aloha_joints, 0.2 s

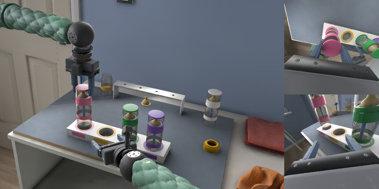R joints 86 56 -107 135 -16 -7 -89, 572 0 74, 27 94 -22, 96 -27 0, 86. L joints 111 50 -97 127 -74 89 -80, 588 160 200, 0 0 -100, 40 -91 0, 55. Torso joints 488. Base. Camera 63 -633 675, 65 61 -45, 71 -70 6
[1.945, 0.877, -1.700, 2.215, -1.291, 1.556, -1.405, 0.50, 1.508, 0.971, -1.875, 2.357, -0.283, -0.127, -1.547, 0.78, 0.488, 0.000, 0.000, 0.000]

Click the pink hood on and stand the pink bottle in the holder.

[1.928, 0.878, -1.707, 2.222, -1.311, 1.545, -1.400, 0.41, 1.507, 0.971, -1.874, 2.357, -0.283, -0.127, -1.547, 0.78, 0.488, 0.000, 0.000, 0.000]
